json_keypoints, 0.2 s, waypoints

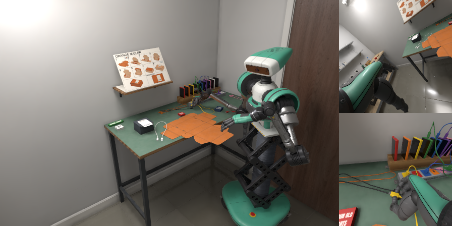R 388 -585 891, 53 -3 -85, -6 -100 0, 2, tips 18 35 106, 18 59 107, 6 45 63, -10 43 56, -22 41 52. L 370 341 1129, 24 -13 -96, -84 46 -27, 96, tips 15 12 123, 21 -106 124, 4 -106 125, -13 -107 122, -28 -104 102. Base. Camera 827 1401 1763, -10 -90 -42, -99 13 -4
{"right": {"points": [325.0, -581.3, 993.0, 388.7, -574.1, 891.0, 387.4, -595.9, 891.0], "thumb": [17.9, 34.9, 106.3], "index": [18.2, 59.0, 107.5], "middle": [6.5, 44.5, 63.2], "ring": [-10.4, 42.9, 56.1], "little": [-21.7, 41.4, 51.6]}, "left": {"points": [341.5, 357.3, 1244.3, 320.9, 368.1, 1113.1, 418.9, 314.6, 1144.5], "thumb": [15.1, 12.0, 123.1], "index": [21.1, -105.7, 124.2], "middle": [4.0, -106.2, 125.3], "ring": [-12.5, -106.9, 121.5], "little": [-28.1, -104.4, 102.2]}, "base": [0.0, 0.0, 0.000]}

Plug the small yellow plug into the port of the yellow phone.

{"right": {"points": [318.4, -577.8, 1026.9, 382.0, -571.4, 924.9, 380.9, -591.4, 924.9], "thumb": [18.5, 40.1, 103.2], "index": [18.7, 54.2, 104.8], "middle": [6.5, 44.3, 63.3], "ring": [-10.6, 43.3, 56.0], "little": [-21.5, 41.4, 51.1]}, "left": {"points": [341.4, 357.5, 1244.3, 320.8, 368.4, 1113.0, 418.7, 314.8, 1144.5]}, "base": [0.1, -0.1, 0.000]}
